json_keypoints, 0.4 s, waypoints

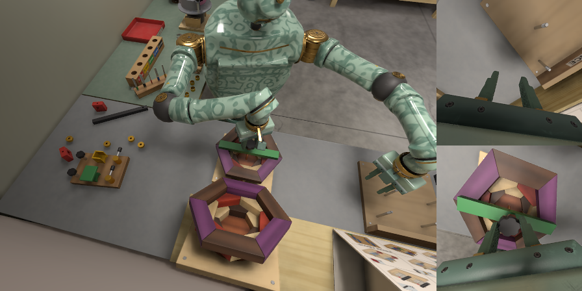R 484 -36 159, -1 -1 -100, 26 -97 0, 39. L 643 353 145, 0 0 -100, 93 37 0, 41. Base. Camera 852 -160 790, -50 2 -87, 4 100 -1
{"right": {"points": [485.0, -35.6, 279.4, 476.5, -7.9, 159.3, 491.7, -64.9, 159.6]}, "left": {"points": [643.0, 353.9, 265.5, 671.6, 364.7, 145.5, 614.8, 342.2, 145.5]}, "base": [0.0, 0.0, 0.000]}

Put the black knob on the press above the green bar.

{"right": {"points": [484.6, -35.4, 274.8, 481.2, -26.5, 154.7, 486.4, -45.9, 154.8]}, "base": [-0.1, 0.1, 0.000]}
